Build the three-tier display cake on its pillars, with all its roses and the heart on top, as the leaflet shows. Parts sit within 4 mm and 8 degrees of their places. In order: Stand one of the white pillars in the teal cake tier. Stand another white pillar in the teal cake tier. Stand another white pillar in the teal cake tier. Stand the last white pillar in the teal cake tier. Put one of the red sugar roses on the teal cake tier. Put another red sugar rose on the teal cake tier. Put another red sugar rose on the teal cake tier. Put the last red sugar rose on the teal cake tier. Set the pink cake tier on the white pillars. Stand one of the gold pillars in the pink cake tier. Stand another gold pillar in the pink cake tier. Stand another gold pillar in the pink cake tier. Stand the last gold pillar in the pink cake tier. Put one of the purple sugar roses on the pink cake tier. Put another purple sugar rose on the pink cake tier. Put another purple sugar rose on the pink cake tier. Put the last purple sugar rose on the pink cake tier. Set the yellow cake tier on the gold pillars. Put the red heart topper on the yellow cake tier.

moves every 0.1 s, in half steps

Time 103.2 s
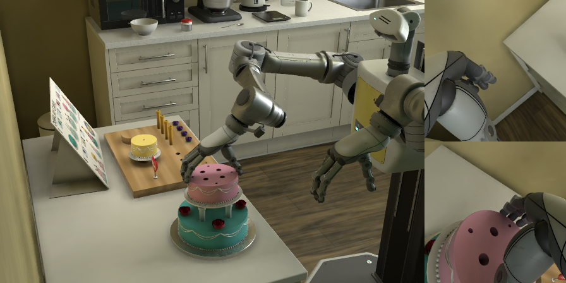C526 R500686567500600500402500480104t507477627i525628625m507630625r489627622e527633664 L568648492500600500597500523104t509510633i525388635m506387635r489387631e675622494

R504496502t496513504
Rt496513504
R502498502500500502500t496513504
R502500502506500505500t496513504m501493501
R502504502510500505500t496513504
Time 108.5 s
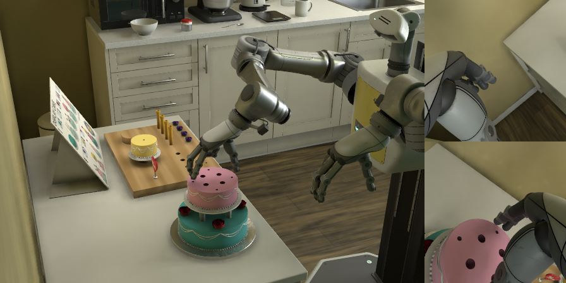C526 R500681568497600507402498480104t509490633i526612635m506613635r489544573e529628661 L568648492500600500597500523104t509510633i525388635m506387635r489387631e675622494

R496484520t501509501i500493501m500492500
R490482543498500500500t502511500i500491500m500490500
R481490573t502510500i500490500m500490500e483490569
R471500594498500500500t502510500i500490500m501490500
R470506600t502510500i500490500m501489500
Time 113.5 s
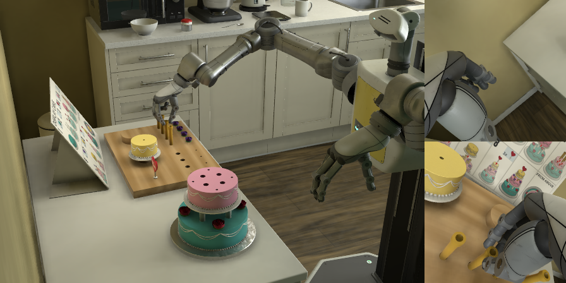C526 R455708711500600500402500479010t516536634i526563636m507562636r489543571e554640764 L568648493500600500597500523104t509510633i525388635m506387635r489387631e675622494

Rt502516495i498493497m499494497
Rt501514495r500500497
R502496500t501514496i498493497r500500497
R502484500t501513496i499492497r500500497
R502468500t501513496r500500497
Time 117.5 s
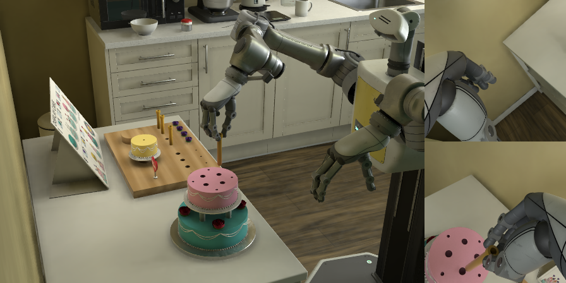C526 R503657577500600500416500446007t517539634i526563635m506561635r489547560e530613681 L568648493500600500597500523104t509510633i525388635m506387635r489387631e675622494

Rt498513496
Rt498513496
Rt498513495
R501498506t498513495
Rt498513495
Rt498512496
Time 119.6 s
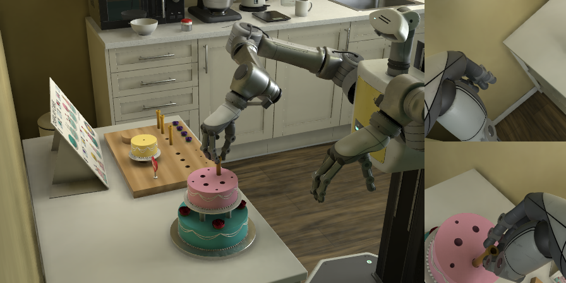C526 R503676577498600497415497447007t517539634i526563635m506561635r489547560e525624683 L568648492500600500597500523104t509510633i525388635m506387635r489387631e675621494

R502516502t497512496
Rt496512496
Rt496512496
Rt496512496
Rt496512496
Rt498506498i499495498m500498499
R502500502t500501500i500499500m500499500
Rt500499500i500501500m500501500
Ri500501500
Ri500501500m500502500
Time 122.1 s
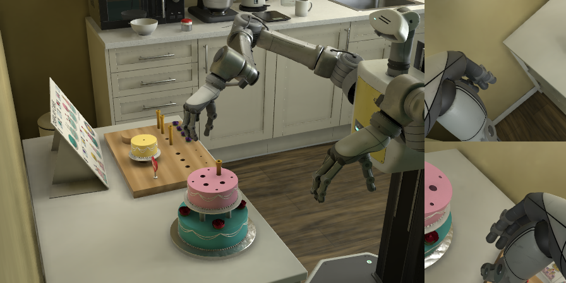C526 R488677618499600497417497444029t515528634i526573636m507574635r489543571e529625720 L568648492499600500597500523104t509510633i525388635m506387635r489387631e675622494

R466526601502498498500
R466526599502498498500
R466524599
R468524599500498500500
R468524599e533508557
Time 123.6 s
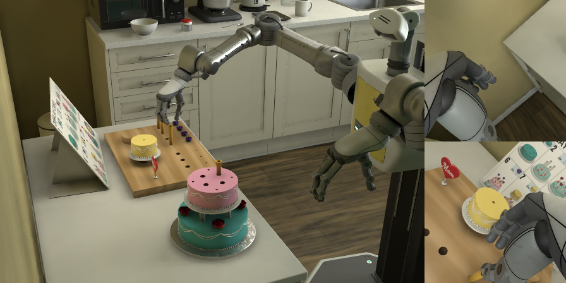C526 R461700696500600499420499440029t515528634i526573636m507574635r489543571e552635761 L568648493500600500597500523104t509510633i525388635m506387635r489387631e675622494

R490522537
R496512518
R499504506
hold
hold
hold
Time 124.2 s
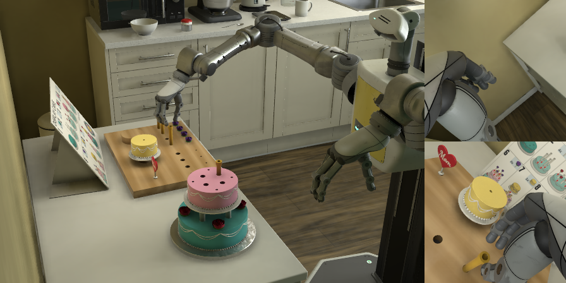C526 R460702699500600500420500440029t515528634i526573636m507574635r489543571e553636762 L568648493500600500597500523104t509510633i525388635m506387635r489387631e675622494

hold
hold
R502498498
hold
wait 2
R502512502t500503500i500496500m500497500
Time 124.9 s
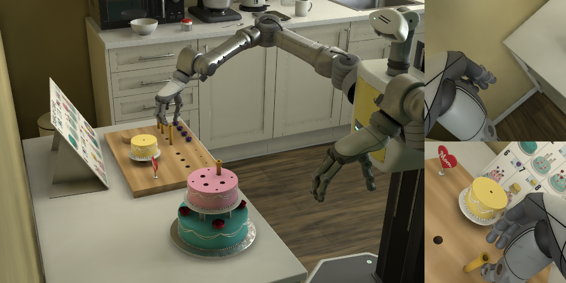C526 R460702699500600500420500440029t515528634i526573636m507574635r489543571e553636762 L568648493500600500597500523104t509510633i525388635m506387635r489387631e675622494

R502526502t501504500i500495500m500495500
R502528502i500494500m500495500
R502522500t500503500i500494500m500495500
R502512500t500503500i500494500m500495500
Ri500494500m500495500
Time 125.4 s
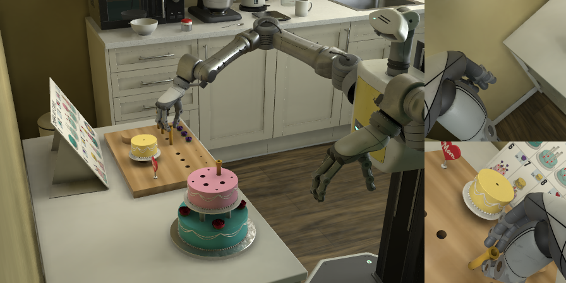C526 R460708699500600500420500439016t516533634i526565636m507566635r489543571e552639762 L568648493500600500597500523104t509510633i525388635m506387635r489387631e675622494

Rt500503501i500494500m500495500
Rt501503501i500494500m500495500
Rt500499500i500494500m500495500
Rt501505498i499498499m499498499
Rt501512497i498497498m499497498r500500498
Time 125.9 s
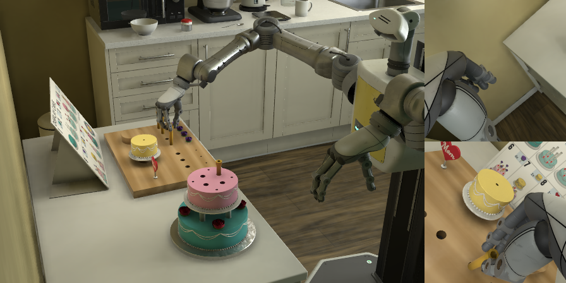C526 R460708699500600500420500440009t516533635i526557636m507560636r489543571e552639762 L568648493500600500597500523104t509510633i525388635m506387635r489387631e675622494

R502496502t502518495i498496497m499496497r500500497
R502484502t501516495i498493497m500494497r500500497
R502470500t501514496i498491497m500492497r500500497
R502460500t501513496r500500497
R504456498t501513496r500500497
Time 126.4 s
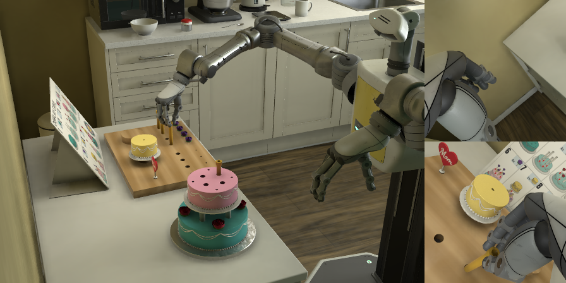C526 R460704699500600500420500440007t516537634i525559636m507561635r489543567e553637762 L568648493500600500597500523104t509510633i525388635m506387635r489387631e675622494

R510444483t501514496r500500497
R514432463t501514496r500501497
R522432442t500514496r500501497e488472481
R527438426t500515495m500493497e484472476
R530444416t500515495r500501498e479478472
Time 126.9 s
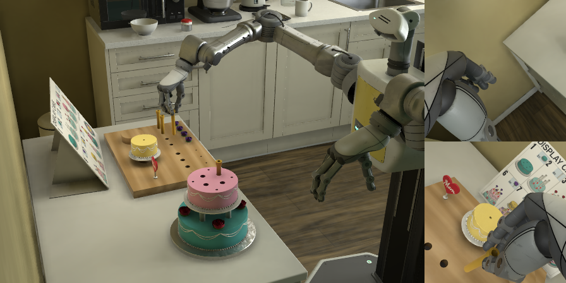C526 R464687687500600500420500440007t516537634i525559636m507560635r489544562e552630759 L568648493500600500597500523104t509510633i525388635m506387635r489387631e675621494

R533450411t500515495e475482467
R535454409t500514495r500501499e473480463
R535458409t500514495r500502499
R535460407t500514495
R533462407t500514495
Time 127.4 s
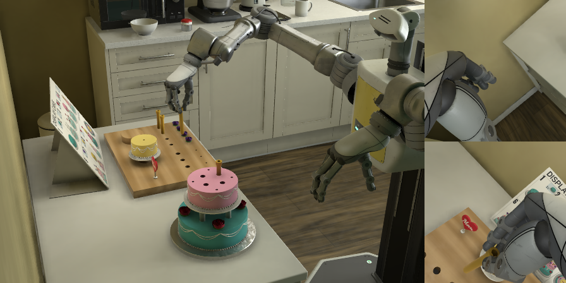C526 R472676664499600500420500440007t516537634i525559636m507561636r489547560e545625750 L568648493500600500597500523104t509510633i525388635m506387635r489387631e675622494

R535464405t500514495i499492497
R535464407t500514496e467478441
R535464407t500514496m499493496e470476437
R535462409t500514496e472476433
R533462409498498500500t500514496e475476429
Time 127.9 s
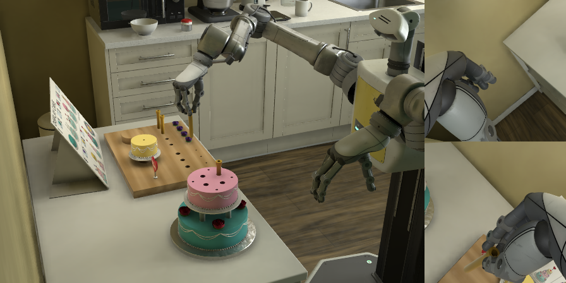C526 R482665635500600500420500440006t516537634i527558636m507560635r489547560e537619734 L568648492500600500597500523104t509510633i525388635m506387635r489387631e675622494

R533462409t500514496
R535464409t500514495
R535464407t499514495
R535462407t499514495
R535462407t499514496e492470411
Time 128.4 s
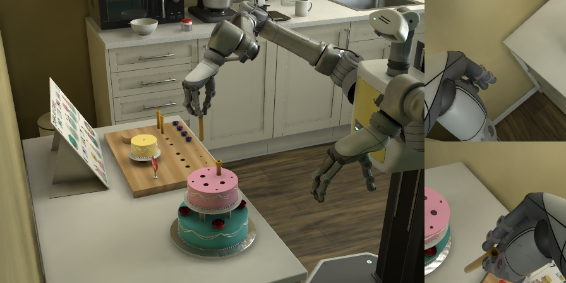C526 R491655609500600500421500439006t516537634i527558636m507560635r489547560e532613712 L568648492500600500597500523104t509510633i525388635m506387635r489387631e675622494

R535464409t499514496
R535466409t499514496
R535472407t499514495
R535478405t499514495e509482402
R535490405t499514495
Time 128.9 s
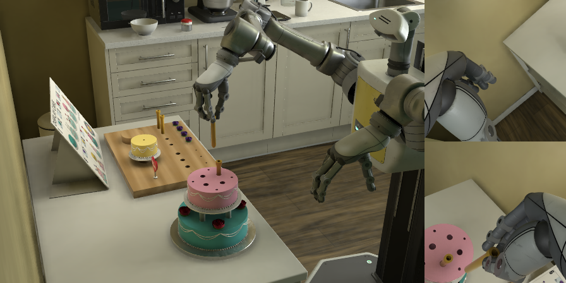C526 R500647583500600500421500439006t516537634i527558636m507560635r489547560e533606688 L568648492500600500597500523104t509510633i525388635m506387635r489387631e675622494

R535506409t499514496
R527530430t499514496
R518546454t499514496
R510544479t499514496
R504530496t499514495
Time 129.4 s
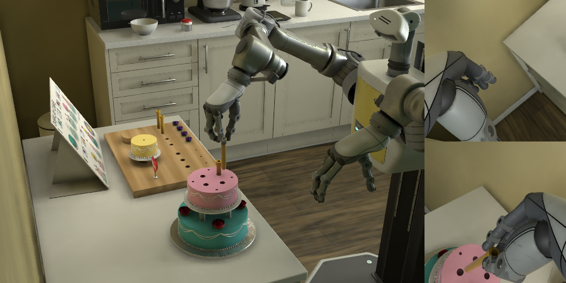C526 R506655565500600500421500439006t516537634i527558636m507560635r489547560e533610672 L568649492500600500597500523104t509510633i525388635m506387635r489387631e675622494

R502514502t499514495m500494497
Rt499514495
Rt499514496
Rt498514496
R502498504t498514496
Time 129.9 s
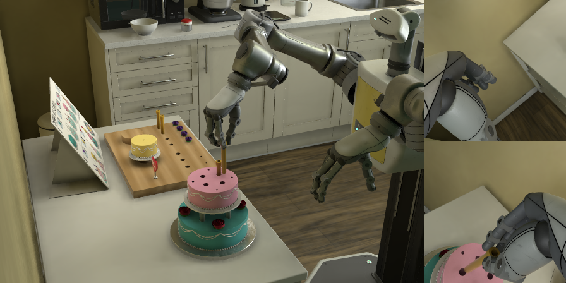C526 R506658565500600499421500439006t516537634i527558636m507561635r489547560e532611672 L568648492500600500597500523104t509510633i525388635m506387635r489387631e675622494

Rt498514496
R500504502t498514496
R498516502502502500500t498514495
R496526502t498514495e497510490
R498530502t498514495e497510494
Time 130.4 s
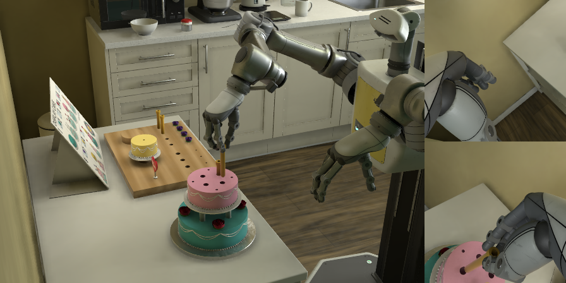C526 R505661565500600500420500440006t516537634i527558636m507561635r489547560e532612671 L568648492500600500597500523104t509510633i525388635m506387635r489387631e675622494

R500526502t498514496
R502520502t498514496
R504522502t498514496
R504532504t498514495
R504542504t498514495
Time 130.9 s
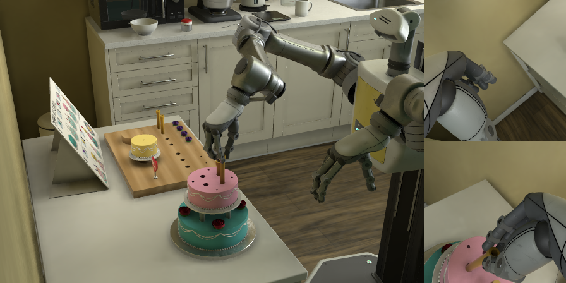C526 R505668565500600500420500440006t516537634i527558636m507561635r489547560e530616671 L568648492500600500597500523104t509510633i525388635m506387635r489387631e675622494

R502544504t498514495
R502540504t498514496i497492497
R502528504t498514496
R502514502t498514496
R502506502t498514495
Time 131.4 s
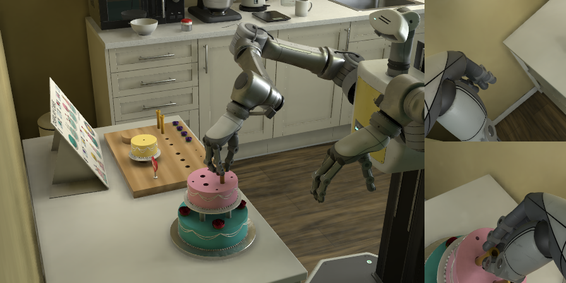C526 R505678565500600500420500440007t516537634i526558636m507561635r489547560e528621671 L568648492500600500597500523104t509510633i525388635m506387635r489387631e675622494

Rt498514495
Rt498514495
Rt498514496
Rt498514496
Rt498514496
R502496504t498514495
Rt498514495
R502498504t497514495
Rt497514496
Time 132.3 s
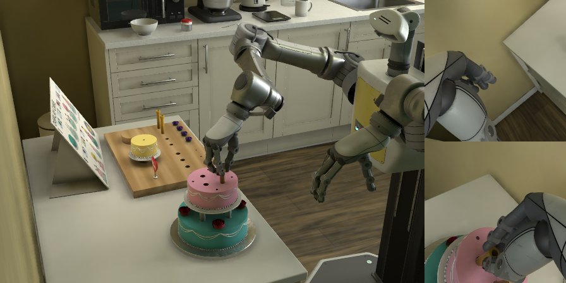C526 R505678566500600500420500440007t516537634i526558636m507561635r489547560e528621672 L568648492500600500597500523104t509510633i525388635m506387635r489387631e675622494

Rt497514496
Rt498511497i499494498m500495498
Rt499504499i500498499m500498499
R502500504t500500499i500501500m500501500
Rt500499500
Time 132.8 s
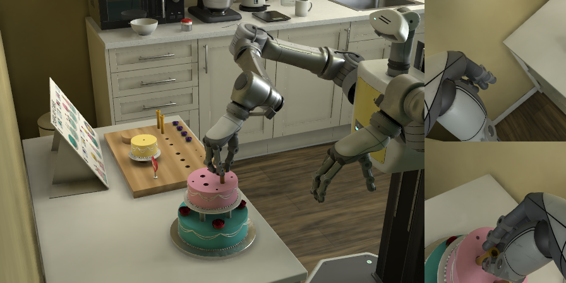C526 R505678566500600500420500440008t516536634i526559636m507561635r489547560e528621672 L568648492500600500597500523104t509510633i525388635m506387635r489387631e675622494

R502500502i499501500m500501500
Rt500499500i499501500m500501500
Rt500497500i500503500m500503500
Rt499494500i500509500m500508500r500498503
R502494502t499492500i500513499m500510500r500497506
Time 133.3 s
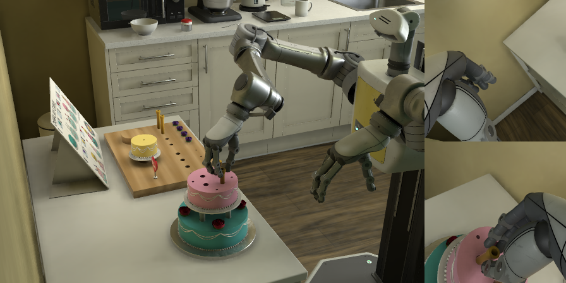C526 R505679566500600500420500440021t515530634i526566636m507568635r489546562e528621672 L568648492500600500597500523104t509510633i525388635m506387635r489387631e675622494

R502480502t499495500i500510500r500497507
R501464506t500499500i500505500r500499506e508478501
R496456524i500501500r500500505
R488458545
R477474572r500500502
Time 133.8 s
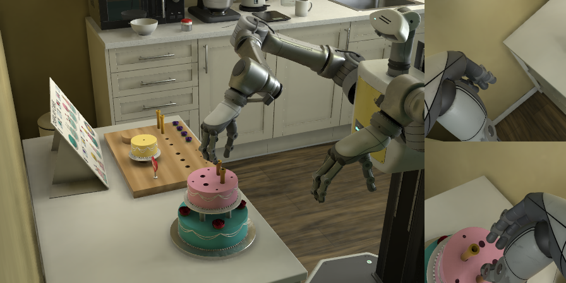C526 R503671570500600500420500440029t515528634i526574635m507573635r489544570e529616676 L568648492500600500597500523104t509510633i525388635m506387635r489387631e675622494

R469492595
R466504603e493504592
R466510603e497506590
R466514603e501512591
R466516603e504518589
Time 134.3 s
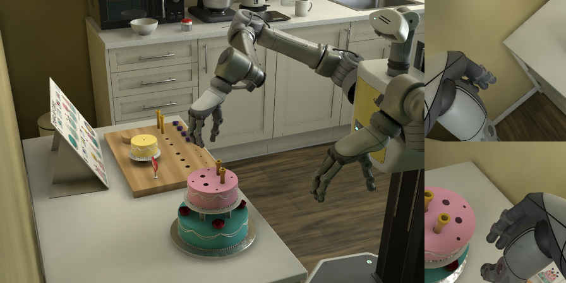C526 R493672599499600500420500440029t515528634i526574635m507573635r489544571e528618702 L568648492500600500597500523104t509510633i525388635m506387635r489387631e675622494

R466518603e508518585
R466518603e514514584
R466518603
R466518601
R466518601
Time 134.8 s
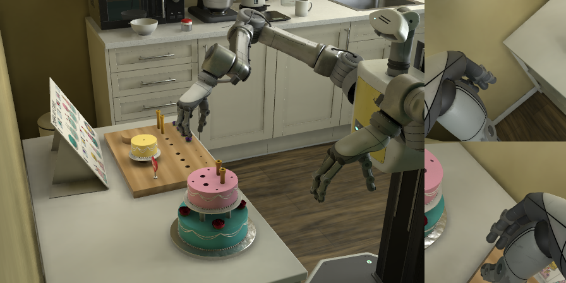C526 R483678627500600500420500440029t515528634i526574635m507573635r489544571e532622726 L568648493499600500597500523104t509510633i525388635m506387635r489387631e675622494

R466518603
R466518603e530510565
R466516601e531510559
R466518603500500500500e531512555
R464518603e531512551
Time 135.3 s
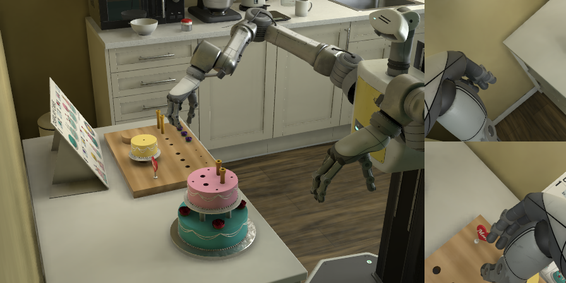C526 R475682652500600500420500439029t515528634i526574635m507573635r489544571e541626744 L568648493499600500597500523104t509510633i525388635m506387635r489387631e675622494

R466518603e530512545
R466518601e528512541
R466518601e527512537
R466516603e523510530
R466518603500500500500e522510526
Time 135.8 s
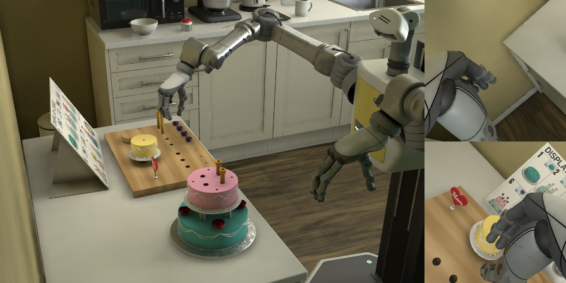C526 R464688682500600500421500439029t515528634i526574635m507573635r489544571e549629756 L568648493500600500597500523104t509510633i525388635m506387635r489387631e675622494

R466518601
R466518601
R466518601
R466520599
R466520599
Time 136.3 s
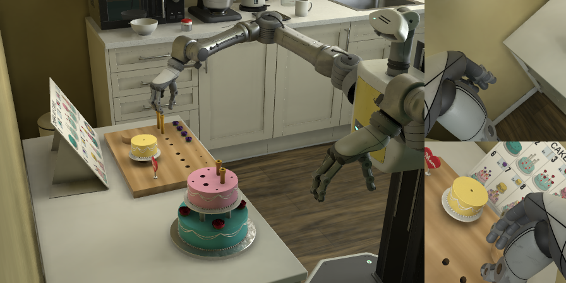C526 R455693707500600499421500439029t515528634i526574635m507573635r489544571e553633761 L568648493500600500597500523104t509510633i525388635m506387635r489387631e675622494

R466520601e494516499
R469522597e488516495
R472522586e485518491
R477522572
R485520549
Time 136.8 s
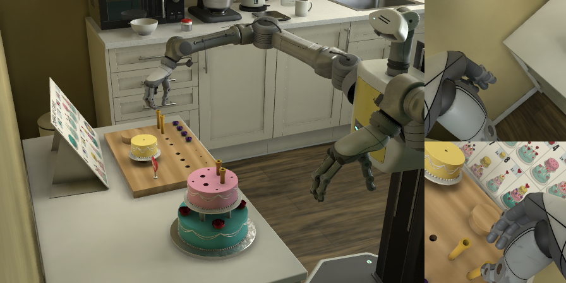C526 R446700733500600499420500439029t515528634i525574635m507573635r489544571e551638761 L568648493500600500597500523104t509510633i525388635m506387635r489387631e675622494

R493518527
R497508512
hold
R502498500
hold
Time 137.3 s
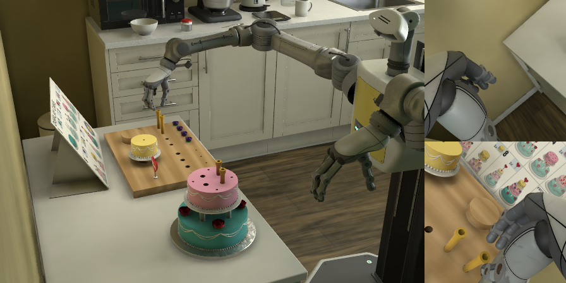C526 R445702735500600500421500439029t515528634i525574635m507573635r489544571e550640760 L568648493500600500597500523104t509510633i525388635m506387635r489387631e675622494

hold
hold
R502498498
hold
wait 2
R502510500t501504500i500497500m500497500
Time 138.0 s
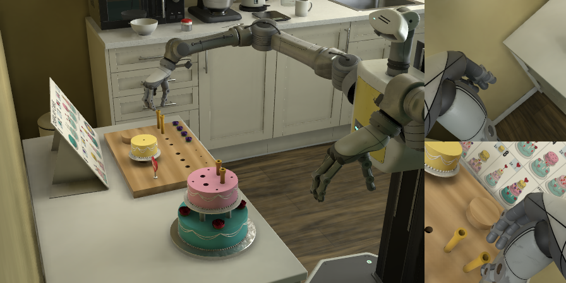C526 R445702735500600500420500439029t515528634i526574635m507573635r489544571e550640760 L568648493500600500597500523104t509510633i525388635m506387635r489387631e675622494

R504522500t501505500i500495500m500495500
R504526500t501505500i500495500m500495500
R502520500t501504500i500495500m500495500
R502510500t501504500i500495500m500495500
Rt501504500i500495500m500495500
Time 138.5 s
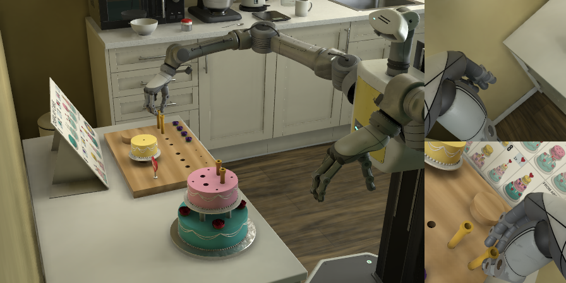C526 R445708735500600500420500439013t516536634i526565635m507565635r489544571e550642760 L568648493500600500597500523104t509510633i525388635m506387635r489387631e675622494

Rt501504500i500495500m500495500
Rt501504500i500495500m500495500
Rt500501500i500498500m500499500
Rt501506498i499498499m499498498r500500499
Rt501512496i499496498m499495497r500500497
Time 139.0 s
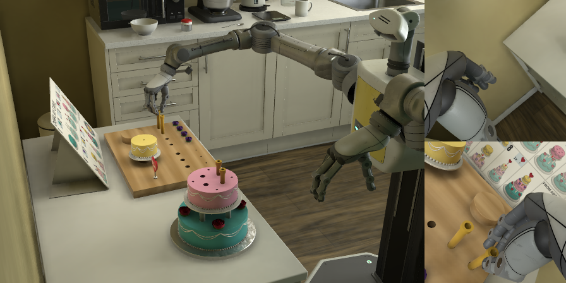C526 R445708735500600500420500439009t516537634i526562636m507563635r489544571e550642760 L568648493500600500597500523104t509510633i525388635m506387635r489387631e675622494

R502496500t501515495i499494498m499493497
R502484500t501513495i499493497r500500497
R502468500t501513496m500493497r500500497
R502458500t501512496r500500497
R502452498t501512496r500500497
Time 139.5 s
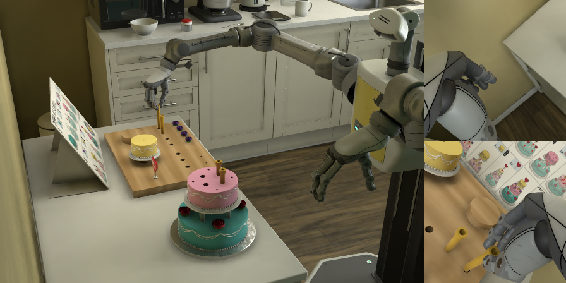C526 R445701735500600500420500440007t517539634i526562635m507562635r489544565e550640760 L568648493500600500597500523104t509510633i525388635m506387635r489387631e675622494

R503436494t501513496r500501497
R505420488t500513496r500501497e505470494
R510408475t500513496r500501497e505460492
R516404459t500513496e505460492
R520412442t500513496r500501498e505466492
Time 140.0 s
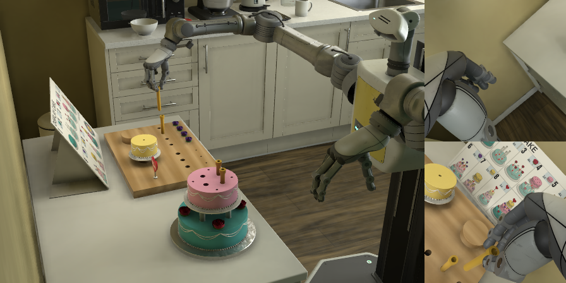C526 R447679728500600500420500440007t517539634i526562635m507562635r489545561e552631760 L568648493500600500597500523104t509510633i525388635m506387635r489387631e675622494

R523424426t500513496r499502499e505472492
R526442414t500513496e501474490
R529454408t500513496e497476488
R531466403t500513496e493480485
R532474399t500513496e490484483
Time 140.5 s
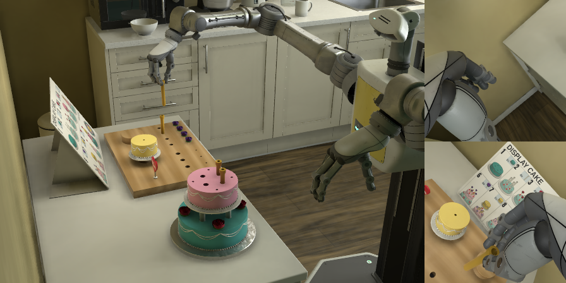C526 R455666703500600500420500440007t517539634i526562635m507562635r488547560e553624758 L568648493500600500597500523104t509510633i525388635m506387635r489387631e675622494

R532484399t500513496e486488481
R532488399t500513496e482488476
R532490399t500513496e481488472
R532490397t500513496e475488465
R532488399t500513496e473490463
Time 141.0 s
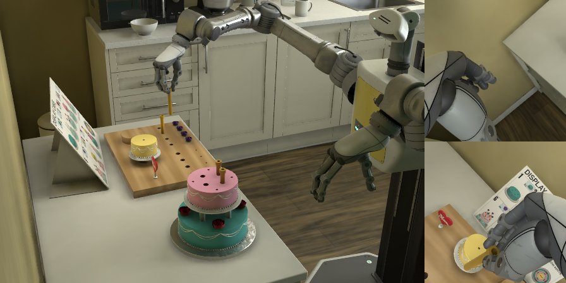C526 R463663675500600500420500440007t517539634i526562635m507562635r488547560e549620751 L568648493500600500597500523104t509510633i525388635m506387635r489387631e675622494

R532488399t500513496e472488459
R532488399t500513496e470486453
R532490399t500513496e469486447
R532490399t500513496e469490445
R534490399t499513496e469488441
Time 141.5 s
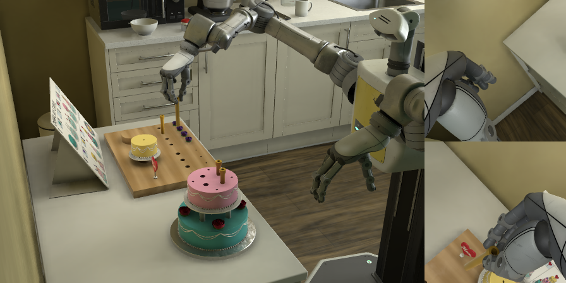C526 R470660649500600500420500440007t517539634i526562635m507562635r488547560e541616738 L568648493500600500597500523104t509510633i525388635m506387635r489387631e675622494

R534488399t499513496e472486435
R532488401t499513496e472486431
R532488401t499513496e475486427
R532488401t499513496e477486423
R532490401t499513495e480490420
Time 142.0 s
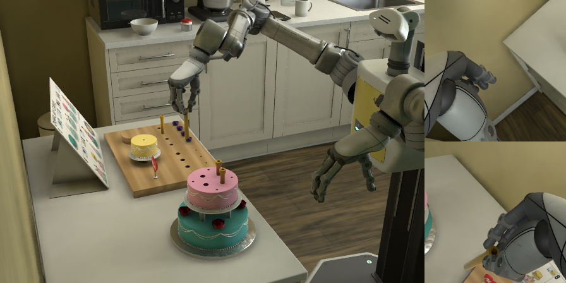C526 R479657618500600500420500439007t517539634i526562635m507562635r488547560e534612719 L568648492500600500597500523104t509510633i525388635m506387635r489387631e675621494

R532488399t499513495e482490414
R532488399t499513496e486492412
R532490401t499512496e490492411
R532494401t499513496e495494407
R531494403t499513496e501494408
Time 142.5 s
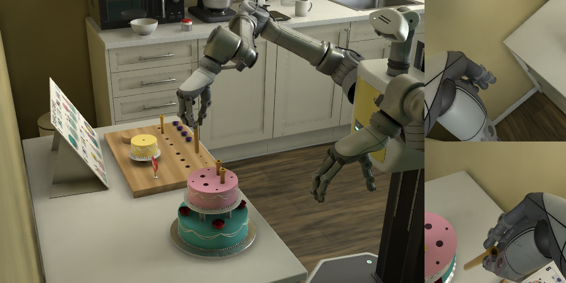C526 R488656590500600500420501439007t517539634i526562635m507562635r488547560e531609695 L568648492500600500597500523104t509510633i525388635m506387635r489387631e675621494

R528498412t499513496
R525500426t499513496
R517506451t499513496
R511508473t499513496
R505506492t499513496
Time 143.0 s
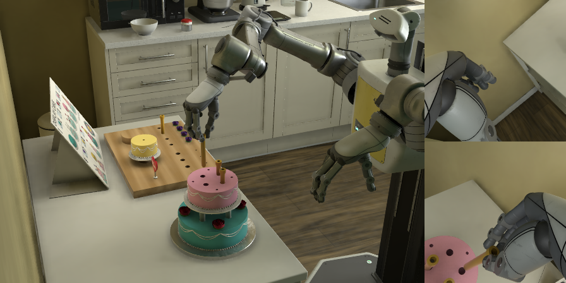C526 R492657574500600500420500439007t517539634i526562635m507562635r488547560e532609679 L568648492500600500597500523104t509510633i525388635m506387635r489387631e675622494

Rt499513496
R502498504t499513496
Rt498513496
Rt498513495
Rt498513495
Rt498513496
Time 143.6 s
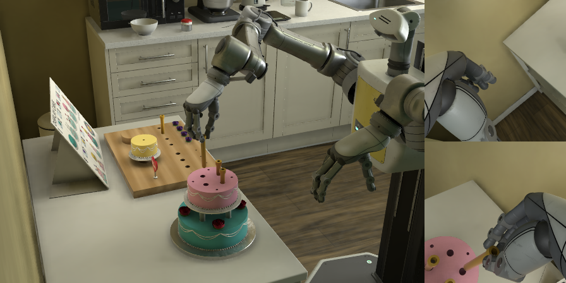C526 R492657574500600500420500439007t517539634i526562635m507562635r488547560e532609679 L568648492500600500597500523104t509510633i525388635m506387635r489387631e675622494

R502498504t498513496
Rt498513496
R502498504t498513496
Rt498513496
Rt498513496
R502504502500500502500t498513495
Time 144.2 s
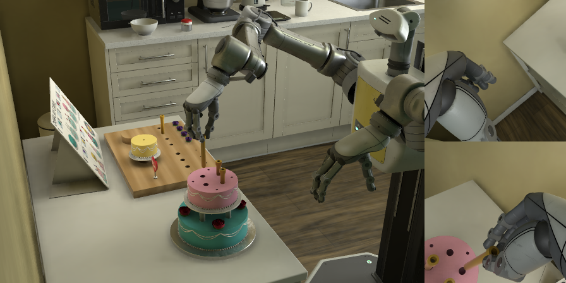C526 R492657575500600500420500439007t517539634i526562635m507562635r488547560e532609679 L568648492500600500597500523104t509510633i525388635m506387635r489387631e675622494

R502516502502500504500t498513495
R500526502504500504500t498513496
R500530502t498513496
R502526502t498513496
R502522502t498513496e496508496
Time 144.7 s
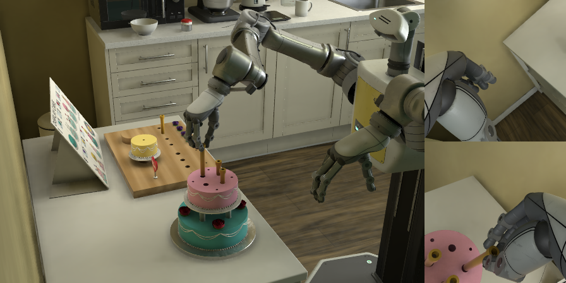C526 R492664574498600502420499439007t517539634i526562635m507562635r488547560e530612678 L568648492500600500597500523104t509510633i525388635m506387635r489387631e675622494

R502524502t498513496e497508494
R502532502t498513496
R502540502t498513496
R502544504t497513495
R502540504t497513495
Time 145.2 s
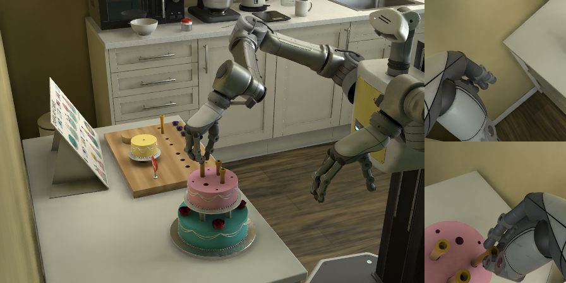C526 R492674574498600502420499439007t517539634i526562635m507562635r488547560e529616678 L568648492500600500597500523104t509510633i525388635m506387635r489387631e675621494

R502530502t497513496
R502516502t497513496
Rt497513496
Rt497513496
R502498502t497513495
Rt497513495
